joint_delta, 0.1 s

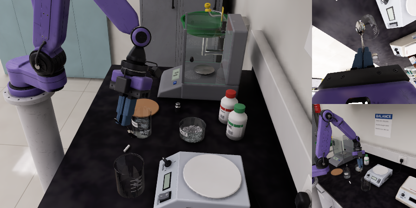R joints 27 -16 12 126 -30 53 126, 360 -194 219, -19 -37 -91, 90 -44 0, 7. Camera 515 -806 686, -9 83 -56, 99 11 -1

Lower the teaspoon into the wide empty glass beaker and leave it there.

R548524523476498466431493
